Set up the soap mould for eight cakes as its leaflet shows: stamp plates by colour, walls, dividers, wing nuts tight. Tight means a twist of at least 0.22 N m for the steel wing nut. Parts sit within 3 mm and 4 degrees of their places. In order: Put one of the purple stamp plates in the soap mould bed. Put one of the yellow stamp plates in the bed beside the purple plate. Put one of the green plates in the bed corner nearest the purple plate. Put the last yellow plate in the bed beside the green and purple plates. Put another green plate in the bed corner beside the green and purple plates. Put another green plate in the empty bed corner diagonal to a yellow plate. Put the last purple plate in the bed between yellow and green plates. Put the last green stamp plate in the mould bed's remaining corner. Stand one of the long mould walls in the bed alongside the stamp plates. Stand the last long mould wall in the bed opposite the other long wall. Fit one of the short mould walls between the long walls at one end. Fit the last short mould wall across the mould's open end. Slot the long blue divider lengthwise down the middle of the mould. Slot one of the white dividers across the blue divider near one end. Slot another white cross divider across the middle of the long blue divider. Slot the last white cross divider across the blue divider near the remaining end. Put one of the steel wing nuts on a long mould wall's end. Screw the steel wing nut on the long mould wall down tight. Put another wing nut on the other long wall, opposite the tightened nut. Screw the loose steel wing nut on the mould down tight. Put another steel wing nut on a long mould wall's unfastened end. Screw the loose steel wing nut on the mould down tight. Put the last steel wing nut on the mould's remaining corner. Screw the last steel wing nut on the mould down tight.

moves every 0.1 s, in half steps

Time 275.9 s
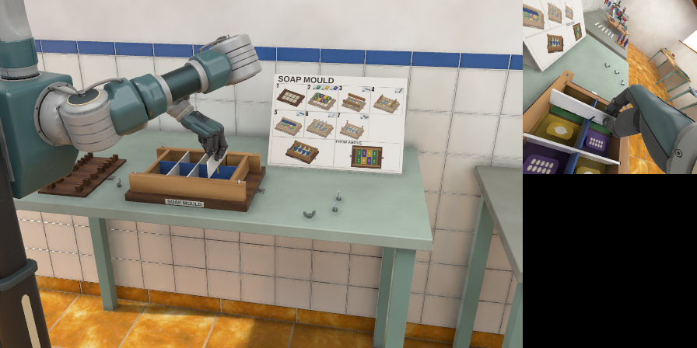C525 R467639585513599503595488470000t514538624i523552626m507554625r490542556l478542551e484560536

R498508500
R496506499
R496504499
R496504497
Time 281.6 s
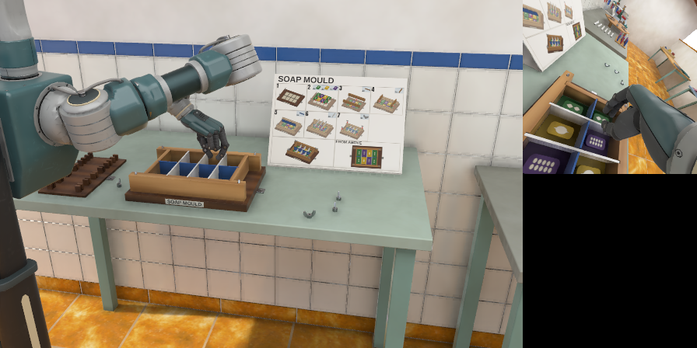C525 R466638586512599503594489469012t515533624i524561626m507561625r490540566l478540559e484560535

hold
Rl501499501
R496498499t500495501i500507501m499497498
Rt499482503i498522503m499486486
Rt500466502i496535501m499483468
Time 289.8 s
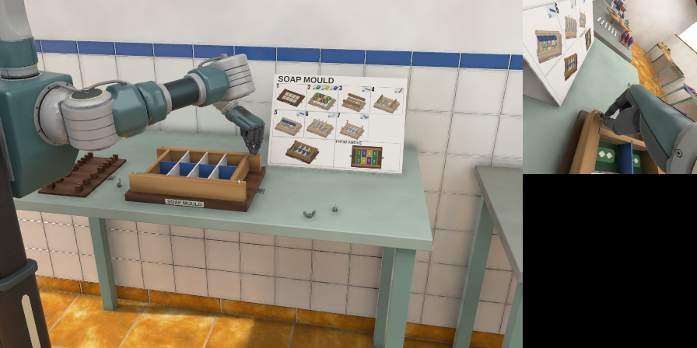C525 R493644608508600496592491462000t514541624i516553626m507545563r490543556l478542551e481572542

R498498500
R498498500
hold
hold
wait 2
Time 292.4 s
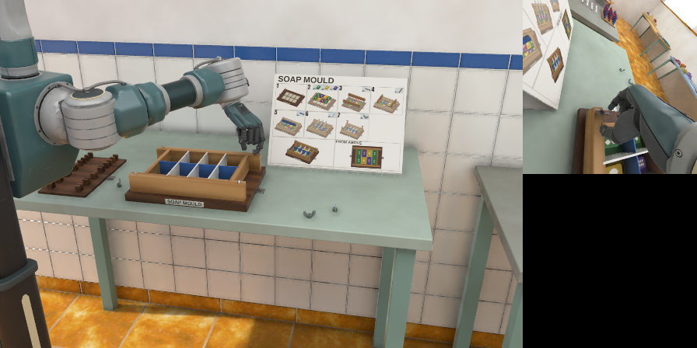C525 R491643610502600498579498438020t515523624i515574624m507543571r490541563l478540557e477574546

R488500500503498505500i500498501m500500504r500500502l500500502
R469500503502488502500r500500502
R452498510502476500500i500498500
R446498529500476500500r500500502l501500501
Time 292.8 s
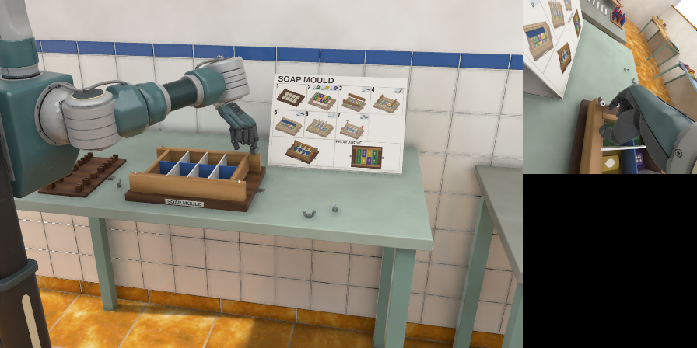C525 R485643611500600500585500447022t515522624i515575626m507543574r490541565l478540558e478574546

R459498550500480500500i500496500
R507500552500482500500i501496500
R555500532500484500500i500499500l500499501
R565500489502486500500
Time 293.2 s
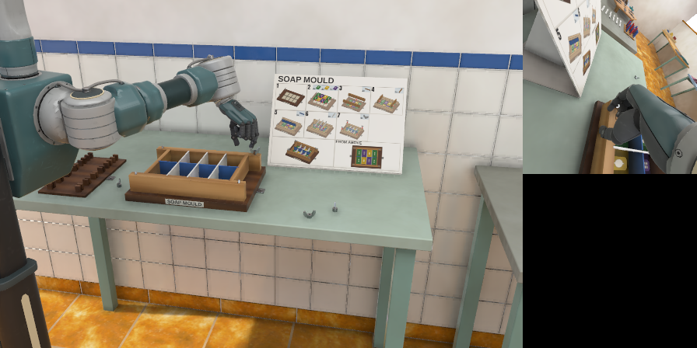C525 R488643620500600499591500458020t515522624i515571625m507543574r490541566l479539559e473575551

R545498453502484498500
R514496440502484498500
R489498443500484498500
R464498463498484500500i499503500
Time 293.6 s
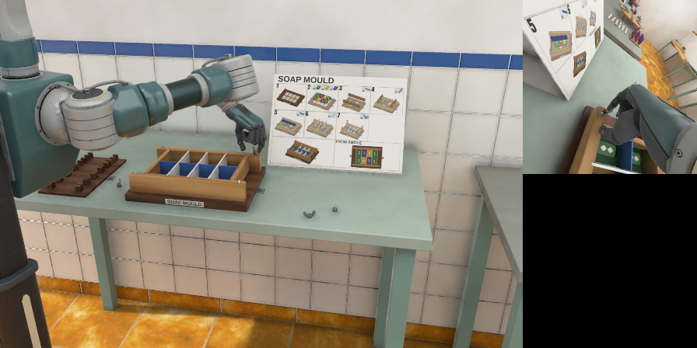C525 R491643609500600501595500469021t515522624i515572626m507543574r490541566l479539560e483571540

R444500484498484500500
R436498516500486500500
R447498540500486500500i500496500
R493500554500484500500
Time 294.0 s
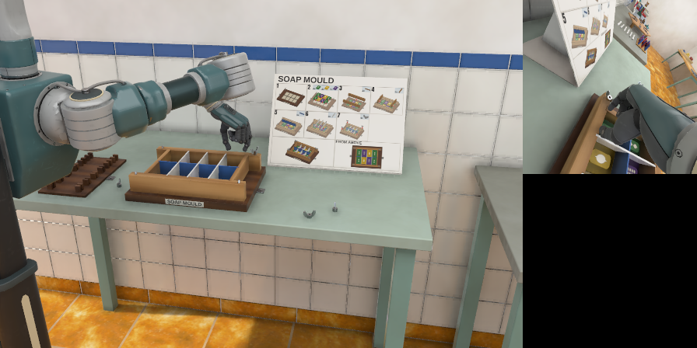C525 R480643614500600500598500480020t515522624i515572625m507543574r490541566l479539560e481571542

R543500546500484500500
R564498507500484500500
R554498467500484500500
R529498446502484500500
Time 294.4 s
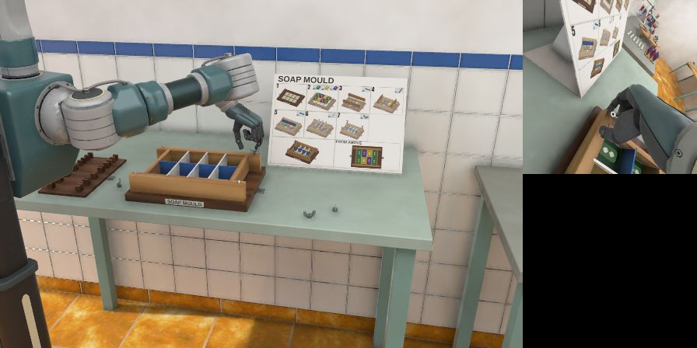C525 R491643614499600500600500492019t515522624i515569625m507543574r490541566l479539560e483571539

R505498444500484498500
R478498454500484498500i499503500
R452500470500486500500
R436500497500486500500
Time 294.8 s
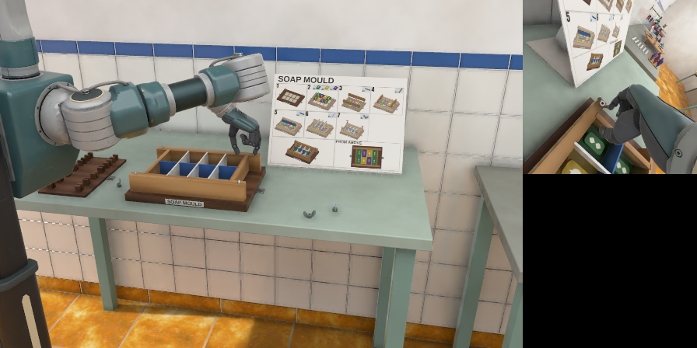C525 R486643606500600500600500503022t515522624i514574626m507543574r490541566l479539560e489569531

R437498524500484500500
R477498551500484500500i501498500
R527500557500484500500
R556500526500484500500
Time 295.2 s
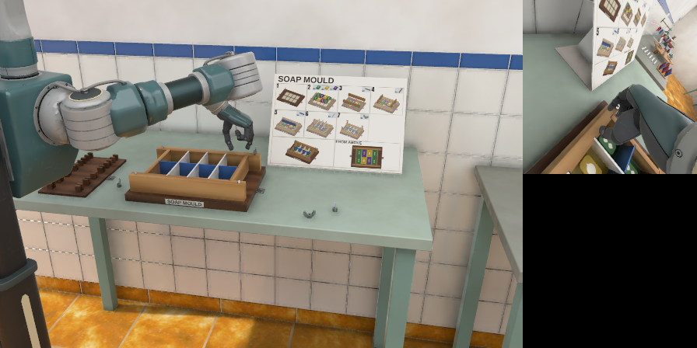C525 R484643616500600500599500515020t515522624i515572625m507543574r490541566l479539560e486570536

R562498484500484500500
R546496455500484500500
R524498445500484498500
R490498450500484498500i499501500
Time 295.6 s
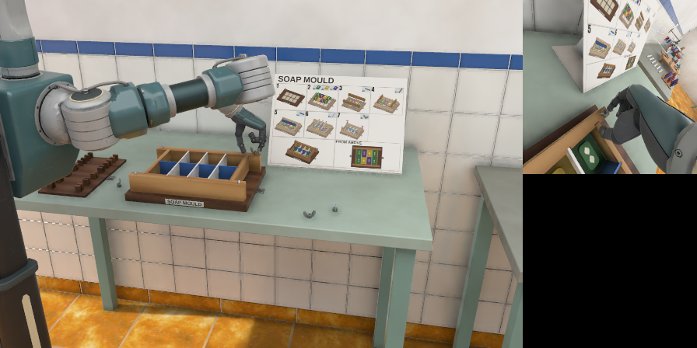C525 R492643608500600500596500527021t515522624i516572626m507543574r490541566l479539560e492569526

R463500457500486500500i498500500
R439500477500486500500e501492496
R433500503500484500500i499496499
R464498543500484500500
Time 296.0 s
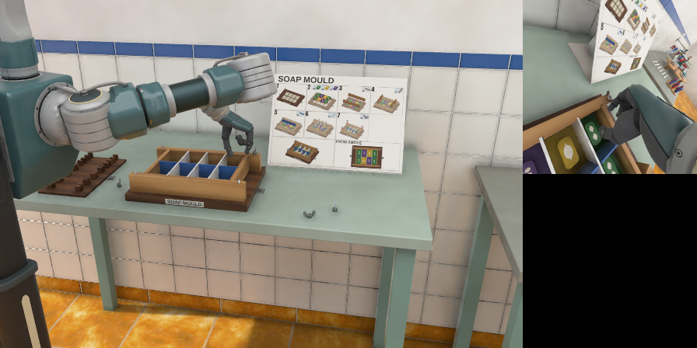C525 R481643605500600500592500538020t515522624i514572625m507543574r490541566l479539560e493567524

R507500564500484500500i501499500
R546498542500484500500
R560498502500484500500
R554496471502484498500
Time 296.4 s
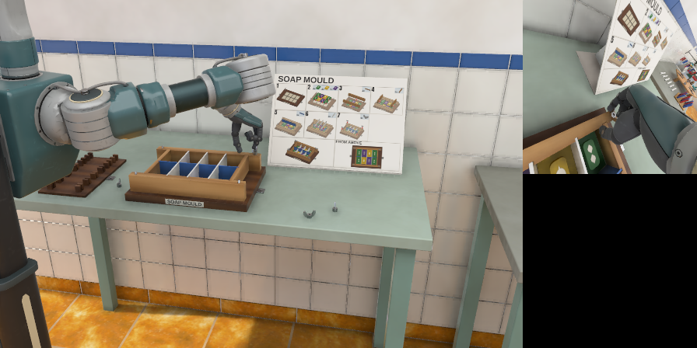C525 R490644612500600500587501549020t515522624i516570625m507543574r490541566l479539560e492568525

R534498455502484498500
R504498450500484500500
R478498450500486500500i499501500
R450500461500486500500i499498499
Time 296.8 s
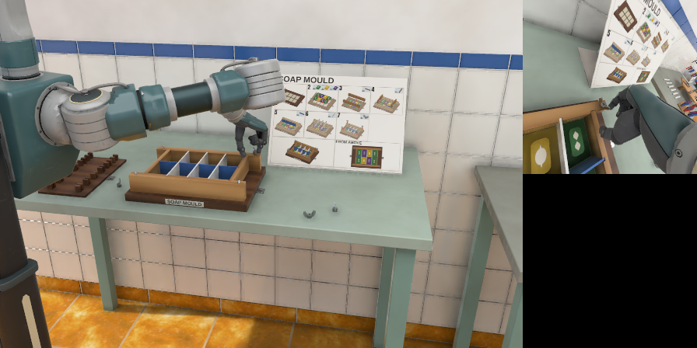C525 R490643602500600501581500558022t515522624i515575626m507543574r490541566l479539560e497568514

R436500483498484500500i499496499
R452500530498484500500i500495499e489494531
R487500567500484500500i500498500e482498548
R527500555500484500500i501499500
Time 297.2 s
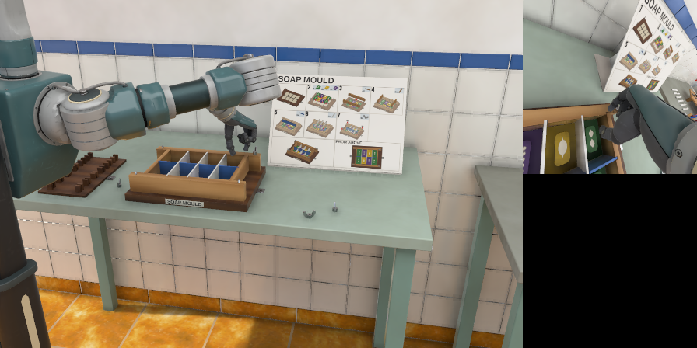C525 R483644610500600500574500568020t515522624i515571625m507543574r490541566l479539560e495568519

R555498520500484500500
R560496484502484498500
R544496467502484498500
R518498452502486498500i499501500
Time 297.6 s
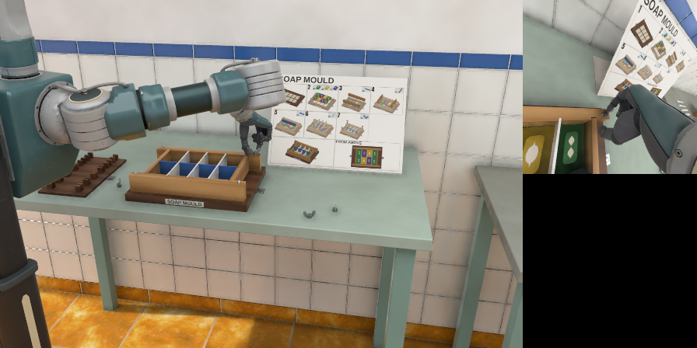C525 R494644607500600500565500576020t515522624i516572625m507543574r490541566l479539560e498568513

R493498446500486500500
R462500449500484500500i499498500
R443500466500484500500i499496500
R445498515500484500500i500496500
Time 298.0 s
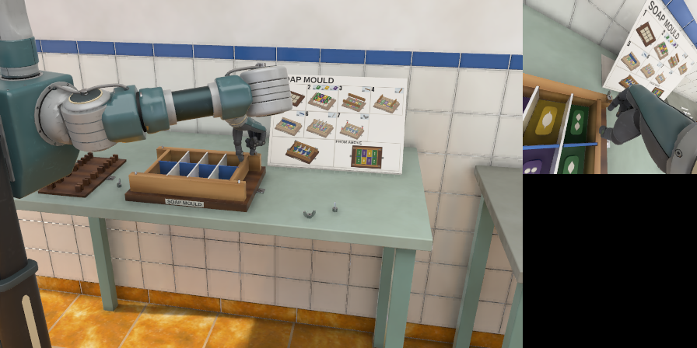C525 R486644599500600501556500583020t515522624i514572625m507543574r490541566l479539560e500569504

R467498561498484500500e484492556
R509500564498484500500e486492546
R547498536500484500500
R560496502502484500500
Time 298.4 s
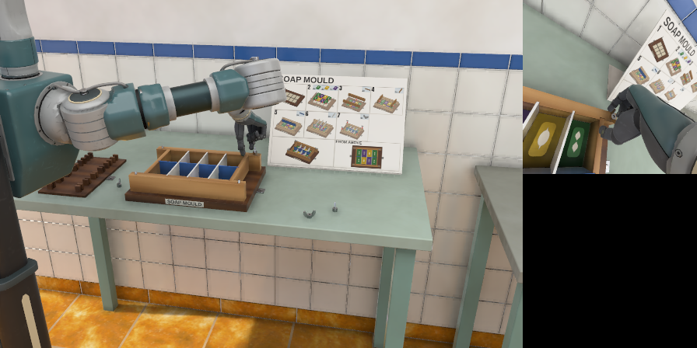C525 R490644610500600499546501589020t515522624i515571625m507543574r490541566l479539560e498568512

R552496482502486500500i501500500
R531498485502492498500i500501500
hold
R500500498
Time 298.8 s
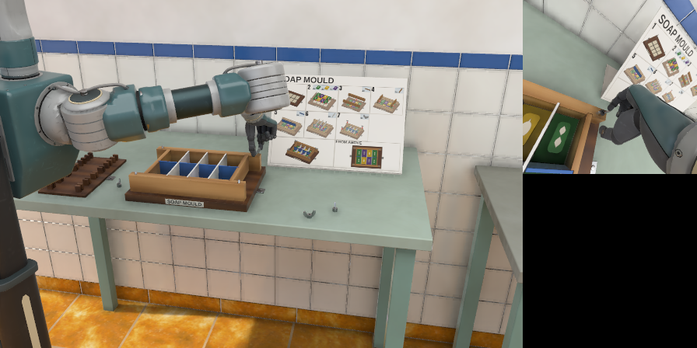C525 R496644608500600500541500591021t515522624i515572626m507543574r490541566l479539560e499568507

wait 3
Ri500498500
R497500495
hold
Ri499497499
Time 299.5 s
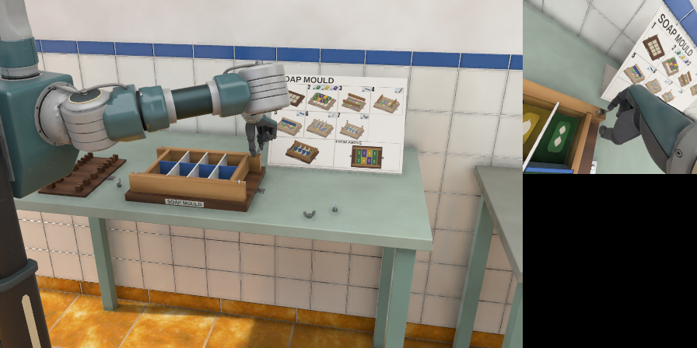C525 R496644608500600500541500591021t515522624i515573626m507543574r490541566l479539560e499569507

hold
Ri500496499
hold
hold
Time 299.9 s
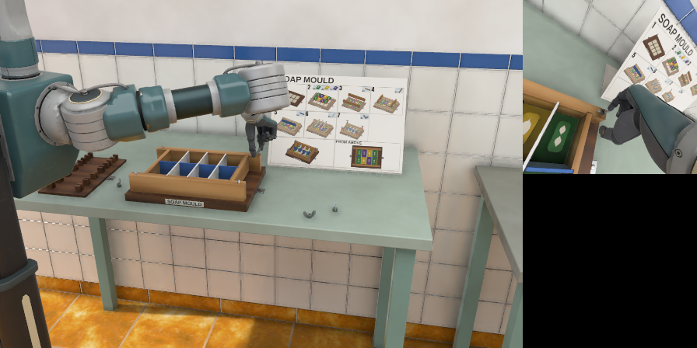C525 R496644608500600500541500591021t515522624i515572625m507543574r490541566l479539560e499569507

R495498473i500496500
R488500449
R467500442
R447500456i501494499
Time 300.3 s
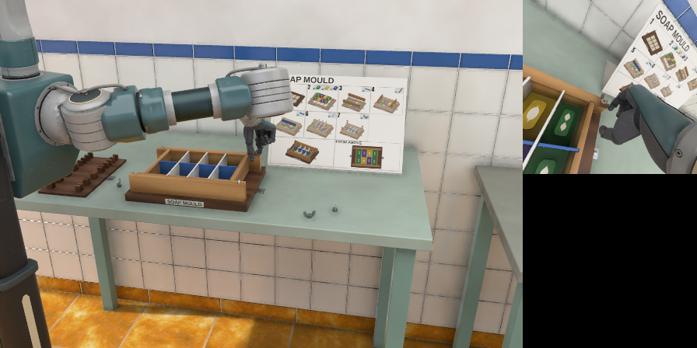C525 R493644600500600500541500591020t515522624i514571625m507543574r490541566l479539560e501569500

R441498510i501498500
R455500559i500502500
R496502568e485494562
R537500545e490494535
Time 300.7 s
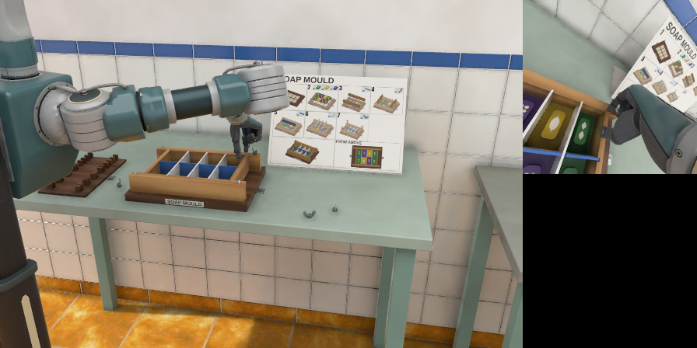C525 R485644607500600500541500591020t515522624i515570625m507543574r490541566l479539560e499569509

R555496509i500501500
R551496484
R531496461
R507498444i499501500
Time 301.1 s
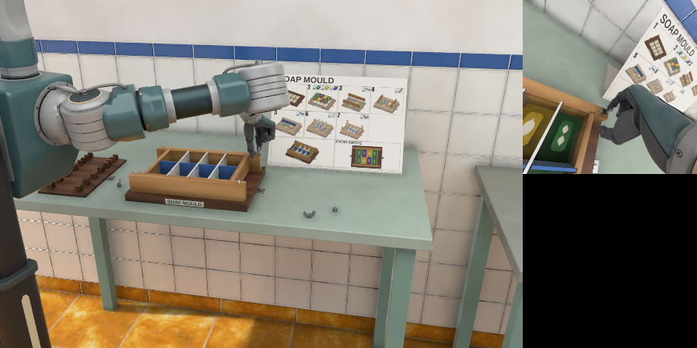C525 R495644606500600500541500591021t515522624i516573626m507543574r490541566l479539560e500568506

R472500440
R445500456i499496500
R437498510i500496500
R455500559498500500500
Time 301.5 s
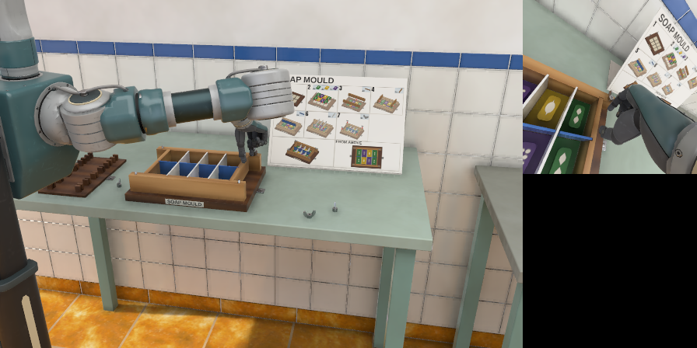C525 R487644599500600501541499591020t515522624i514572626m507543574r490541566l479539560e501569501

R499500567i501499500
R537498543
R555496509
R549496484i499501500e505498481
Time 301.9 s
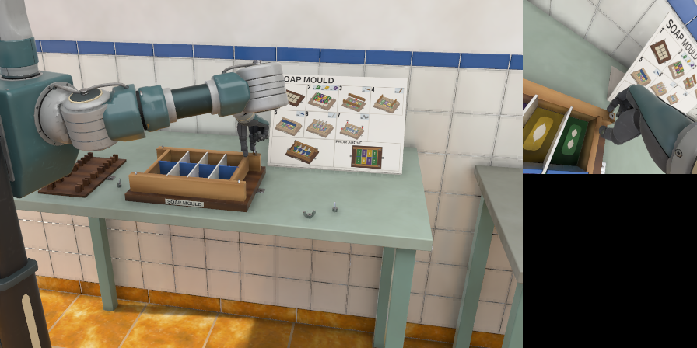C525 R491644609500600499541501591019t515522624i516570625m507543574r490541566l479539560e499569509

R531498461i499502500
R505500444
R472500440i499498499
R445500456
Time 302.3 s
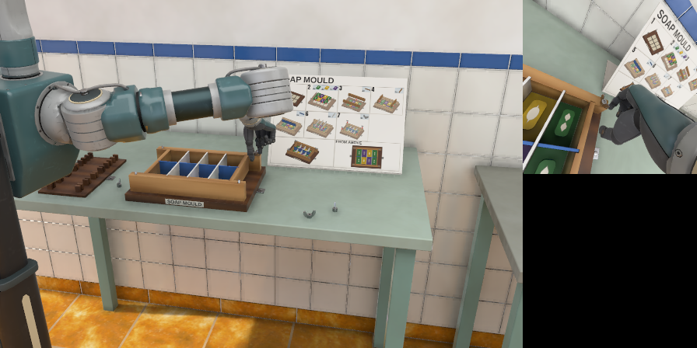C525 R493644600500600500541500591022t515522624i515575626m507543574r490541566l479539560e501569500

R439498510i500496499
R456500557i500499500
R495500566
R531500544t500503500i500499501
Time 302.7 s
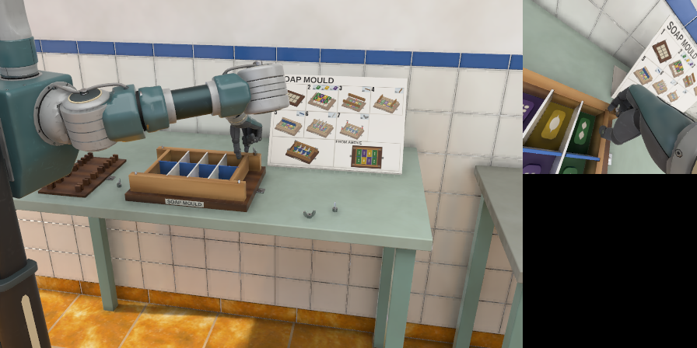C525 R485645607500600500541500591020t515522624i515572625m507543574r490541566l479539560e499569509

R542496515t500505500i500496500
R533496499502502500500i500495500e500498498
R521498495502510500500t500504500i500495500e500498498
R513498496500520500500t500504500i500495500e499500504
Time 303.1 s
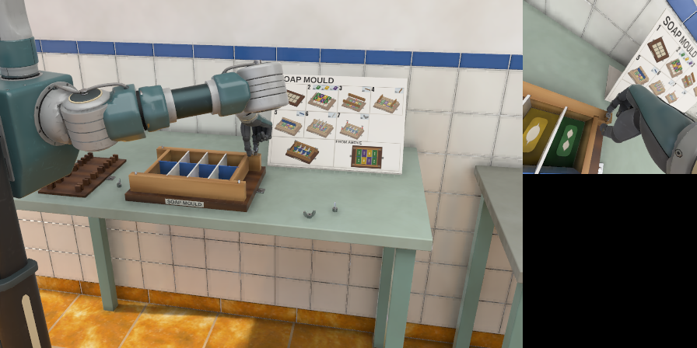C525 R492645610499600500543500590013t515527624i516568626m507543574r490541566l479539560e499569510

R506500499500530498500t499500500i500499500e495500515
R504500499500538498500t500507498i500492498m500500499r500500499l500500499
R504500501500546500500t501515496i501484495m500500497r500500497l501500498
R504500501498552500500t503524492i503476491l501500497
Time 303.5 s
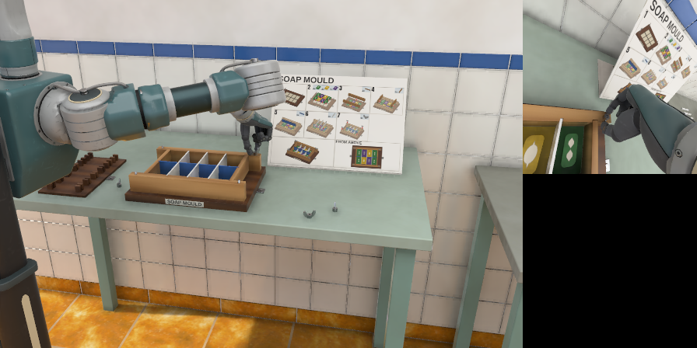C525 R493645610499600501564500577008t515530624i516563625m507543573r490541565l479539559e497569514

R502498502498556500500t503524492m500500497r500500497
R496498501498554500500t504518493i503480492m500500497r500500497l501500497
R494498499500544500500t504509497i502485494m500500497r500500497
R495498495500530498500t505504499i500491497m500500497r500500497l500501498
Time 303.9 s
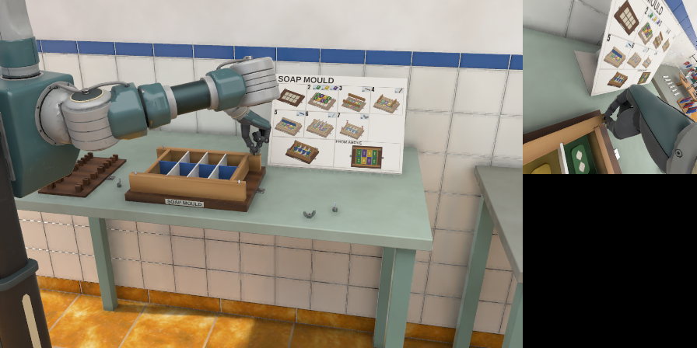C525 R494645612499600500587500549000t510542621i517554623m507543569r490540562l479539555e494569522

R495498493500522498500t506500500i500498499m500500497r500500497l500500498
R497498495498520500500t506496501i499501500m500500497l500500498
R497498495498520500500t506494502i499503501m500500497r500501497l500501498
R495498495498520500500t506493503i498504501m500501499r500501499l500501499
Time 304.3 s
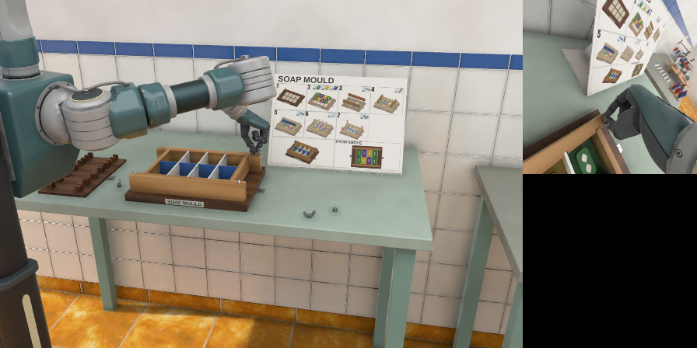C525 R494645612500600500593500536000t509542620i518554623m507543565r490541558l479540553e492569525

R495498495498520500500t506492504i498506502m500501501l500501501
R495498493500522500500t506491504m500500503r500500502l500500502
R495498493500522500500t507490504i498506502m500500504r500500503l500500503
R497498493498520500500r500500503
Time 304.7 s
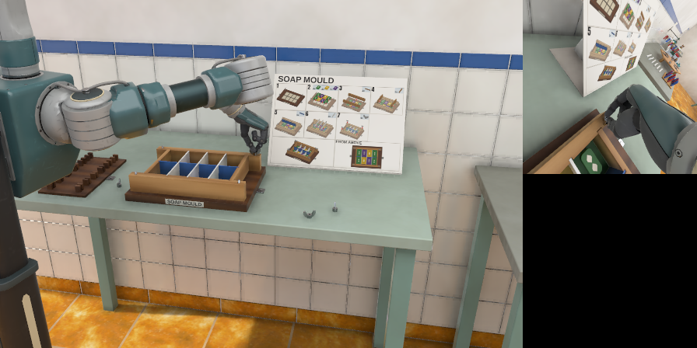C525 R494644612500600501597500523000t508543621i517555623m507544567r490541560l478540554e491570528

R495498493498520500500i498506502m499500503r500500503l501499502
R495498493500522500500i498507502l501499502
R495500493500522500500m500500502r500499502
R495500493498520500500t508489504m500500502l500500502
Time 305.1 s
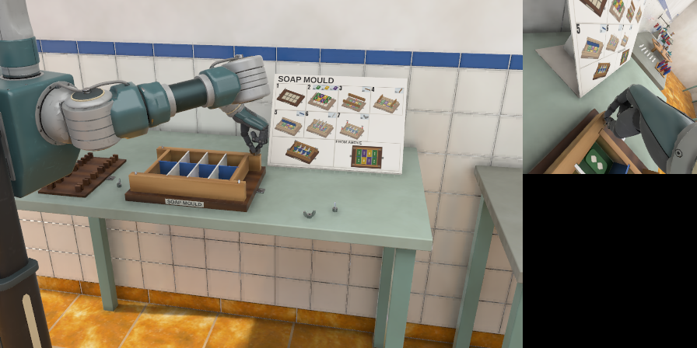C525 R494644612500600501600500509000t508543621i518554623m506544570r490541563l479539557e489570531

R495500493498520500500
R495500493498522500500r500500501
R495500493498522500500m500500501
R495500493498522500500t508489503
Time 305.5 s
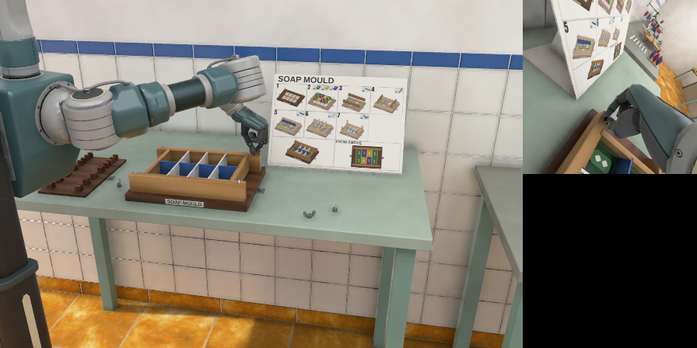C525 R494644612500600501600500495000t507543621i518554623m506544572r491540564l479539558e487571535

R495500493498522500500
R496498497500498500500
hold
hold
